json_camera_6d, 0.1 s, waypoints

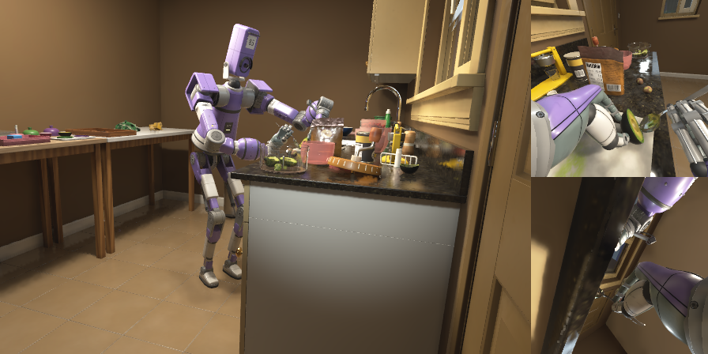R 109 -206 1650, 9 1 -100, 61 -79 5, 0, tips 15 40 124, 21 53 125, 4 53 124, -12 48 121. L 215 -183 1664, -51 86 6, -24 -21 95, 15, tips 15 -25 124, 15 -68 125, 6 -43 74, -10 -40 66. Base. Camera 1099, 4 -98 -19
{"right": {"position": [0.109, -0.206, 1.650], "rotation": [0.783, 0.616, 0.080, 0.615, -0.787, 0.046], "gripper": 0.000, "thumb": [0.015, 0.040, 0.124], "index": [0.021, 0.053, 0.125], "middle": [0.004, 0.053, 0.124], "ring": [-0.012, 0.048, 0.121]}, "left": {"position": [0.215, -0.183, 1.664], "rotation": [-0.827, -0.467, -0.313, -0.241, -0.208, 0.948], "gripper": 0.015, "thumb": [0.015, -0.025, 0.124], "index": [0.015, -0.068, 0.125], "middle": [0.006, -0.043, 0.074], "ring": [-0.010, -0.040, 0.066]}, "base": [0.000, 0.000, 0.000]}

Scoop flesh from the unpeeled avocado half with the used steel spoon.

{"right": {"position": [0.109, -0.206, 1.650], "rotation": [0.782, 0.618, 0.080, 0.616, -0.786, 0.047], "gripper": 0.000, "thumb": [0.016, 0.051, 0.120], "index": [0.020, 0.046, 0.123], "middle": [0.004, 0.052, 0.124], "ring": [-0.012, 0.047, 0.120]}, "left": {"position": [0.213, -0.183, 1.664], "rotation": [-0.830, -0.461, -0.315, -0.247, -0.204, 0.947], "gripper": 0.016, "thumb": [0.015, -0.026, 0.124], "index": [0.015, -0.068, 0.125], "middle": [0.006, -0.043, 0.075], "ring": [-0.010, -0.040, 0.066]}, "base": [0.000, 0.000, 0.000]}
